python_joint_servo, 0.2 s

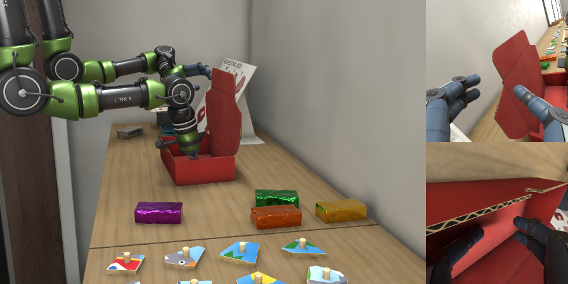R joints -16 -3 95 0 -76 -79, 476 -19 34, 15 69 -70, -23 72 66, 42, tips 0 -27 144, 12 32 147, -12 32 147. L joints 21 0 99 69 -109 -22, 535 149 230, 64 -77 -6, -67 -52 -53, 48, tips 0 33 146, 12 -32 147, -12 -32 147. Torso joints 699. Base. Camera 319 -1170 394, 18 95 -26, 98 -19 0
right.servo_j([-0.273, -0.061, 1.667, -0.002, -1.329, -1.374])
right.gripper.move(0.042)
right.move_thumb(0.000, -0.027, 0.144)
right.move_index(0.012, 0.032, 0.147)
right.move_middle(-0.012, 0.032, 0.147)
left.servo_j([0.364, 0.005, 1.719, 1.203, -1.907, -0.385])
left.gripper.move(0.048)
left.move_thumb(0.000, 0.033, 0.146)
left.move_index(0.012, -0.032, 0.147)
left.move_middle(-0.012, -0.032, 0.147)
torso.move(0.699)
base.move(0.000, 0.000, 0.000)

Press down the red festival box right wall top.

right.servo_j([-0.279, -0.065, 1.653, 0.000, -1.319, -1.369])
right.gripper.move(0.049)
right.move_thumb(0.000, -0.035, 0.146)
right.move_index(0.012, 0.031, 0.147)
left.servo_j([0.364, 0.006, 1.718, 1.203, -1.907, -0.385])
left.gripper.move(0.047)
left.move_thumb(0.000, 0.032, 0.146)
